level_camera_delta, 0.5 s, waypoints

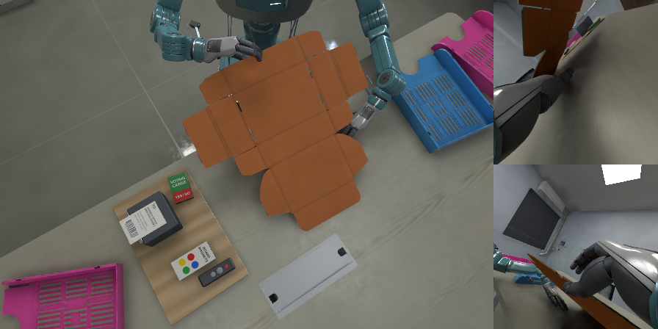R 20 747 593, 80 59 7, 58 -75 -32, 30, tips 15 24 124, 21 69 125, 4 69 125. L 359 1028 476, -17 96 -21, 59 27 76, 28, tips 55 -104 74, 26 -140 101, 4 -154 102. Base. Camera 1744, 0 94 33, 100 0 0

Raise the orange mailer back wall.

R493529512494500497499t501501500i500500500m500500500 L457514447488523511500t500500500i500497496m500500500 B500500500
